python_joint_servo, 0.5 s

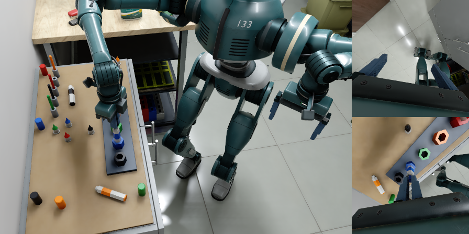R joints 104 34 -109 90 -78 79 130, 503 -158 148, 0 0 -100, -97 -23 0, 8. L joints -2 110 23 130 -61 92 -135, 298 320 276, 0 0 -100, 0 -100 0, 110. Torso joints 375. Base. Camera 938 322 939, -55 -33 -77, -55 83 4
right.servo_j([1.819, 0.588, -1.905, 1.577, -1.358, 1.376, 2.273])
right.gripper.move(0.008)
left.servo_j([-0.036, 1.922, 0.402, 2.261, -1.072, 1.610, -2.363])
left.gripper.move(0.110)
torso.move(0.375)
base.move(0.000, 0.000, 0.000)

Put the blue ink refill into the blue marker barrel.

right.servo_j([1.801, 0.587, -1.912, 1.577, -1.372, 1.359, 2.276])
right.gripper.move(0.025)
